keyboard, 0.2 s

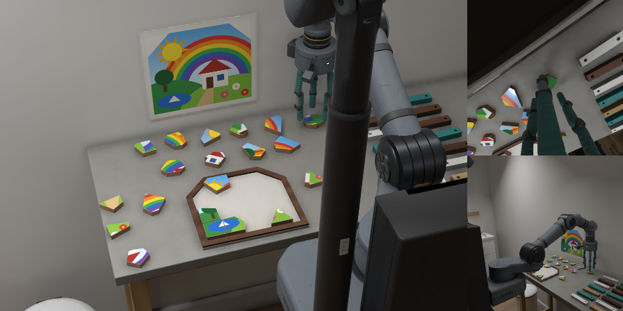R 173 1121 1501, -1 100 -1, 90 1 44, 55. Base. Camera 1947, -1 64 77, 100 2 0

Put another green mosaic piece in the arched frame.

> d2 f3 w3 e1
